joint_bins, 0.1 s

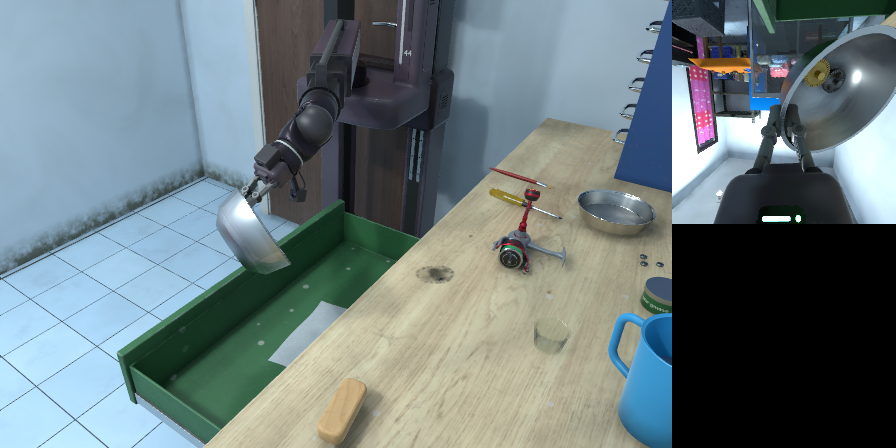R joints -30 87 80 -48 -46 54, 779 300 949, 87 -12 -48, 11 99 -6, 4. Torso joints 544. Camera 1321 876 1395, -69 -49 -53, -58 82 0

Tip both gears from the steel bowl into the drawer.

128 128 128 128 128 128 0 120
